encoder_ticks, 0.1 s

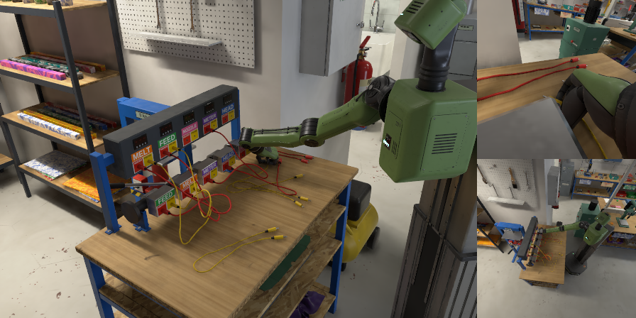R joints 29 42 39 -99 153, 346 -652 -5, 4 -38 -92, -100 -6 -2, 0, tips 17 35 105, 19 57 107, 7 43 72, -10 40 64. Torso joints 793. Base. Camera 624 887 855, -9 -88 -47, -99 12 -3
2380,2528,2493,927,3793,0,17,35,105,19,57,107,7,43,72,-10,40,64,793,0,0,2048

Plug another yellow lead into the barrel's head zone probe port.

2375,2529,2506,916,3793,0,18,42,103,20,50,104,7,43,69,-10,40,61,793,0,0,2048
